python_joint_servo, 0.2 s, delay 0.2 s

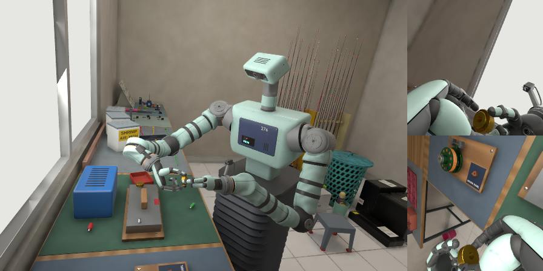R joints 60 25 -22 69 138 -107 123, 531 -8 198, -50 85 17, 23 31 -92, 13, tips 13 21 104, 12 56 105, 5 38 53. L joints 23 11 -26 119 0 -39 101, 525 2 200, 49 -85 -17, -84 -41 -35, 27, tips 13 -12 105, 13 -66 105, 5 -36 60. Torso joints 220. Base. Camera 1046 482 569, -74 -61 -29, -66 74 12
right.servo_j([1.052, 0.445, -0.380, 1.206, 2.409, -1.867, 2.141])
right.gripper.move(0.013)
right.move_thumb(0.013, 0.021, 0.104)
right.move_index(0.012, 0.056, 0.105)
right.move_middle(0.005, 0.038, 0.053)
left.servo_j([0.405, 0.190, -0.448, 2.072, 0.003, -0.684, 1.766])
left.gripper.move(0.027)
left.move_thumb(0.013, -0.012, 0.105)
left.move_index(0.013, -0.066, 0.105)
left.move_middle(0.005, -0.036, 0.060)
torso.move(0.220)
base.move(0.000, 0.000, 0.000)

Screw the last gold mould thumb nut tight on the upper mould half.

right.servo_j([1.055, 0.448, -0.379, 1.196, 2.415, -1.874, 2.137])
right.gripper.move(0.000)
right.move_thumb(0.014, 0.034, 0.101)
right.move_index(0.015, 0.041, 0.101)
left.servo_j([0.402, 0.197, -0.446, 2.080, 0.010, -0.687, 1.766])
left.move_thumb(0.013, -0.011, 0.105)
left.move_middle(0.005, -0.036, 0.063)
